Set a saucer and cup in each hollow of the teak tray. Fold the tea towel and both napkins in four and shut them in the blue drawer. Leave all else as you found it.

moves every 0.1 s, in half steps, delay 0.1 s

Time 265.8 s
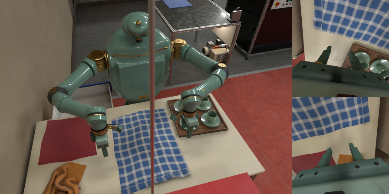C544 R447713379502600491524491403056e388671427 L541713402502600491476509597057e589665462

R511520515504500500500 L488520507504500500500
R517530523504500500500 L481530511504500500500
R521536527504500500500 L477536515504502500500
R522538531504500502500 L475538517504502500500
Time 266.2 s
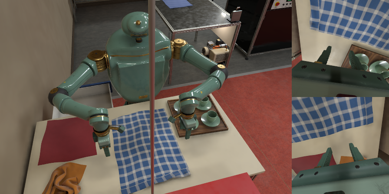C544 R448716381502600493524493403056e389672427 L540716403502600493475507597057e588667461

R522538531506500500500 L475540515504500502500
R522540529506500500500 L477540515506500502500
R522540529506500500500 L477540515
R520536529504500500500 L477536515504500500500
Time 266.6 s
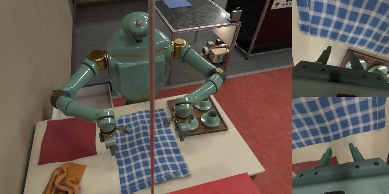C544 R453726388501600497524497403056e390676426 L534726407501600497476503597057e586672460

R519530525504500500500 L479532513504500500500
R515524519 L483524509
R509518515502500500500 L490518507502500502500
R504508508 L496508506
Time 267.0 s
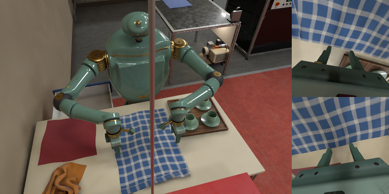C544 R457733393500600500524500403056e392680426 L529733409501600500476501597057e584676459

hold
hold
R500506502 L498506502
R500516502 L496516502
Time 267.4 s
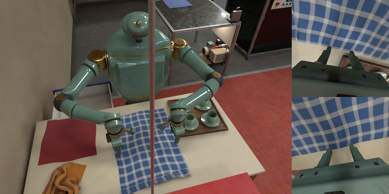C544 R458734394500600500524500403056e392680426 L529734410500600500476500597057e584676459

R498524502 L492524504
R498528502 L492528506
R498530504500502502500 L494532504
R498530504 L496532504
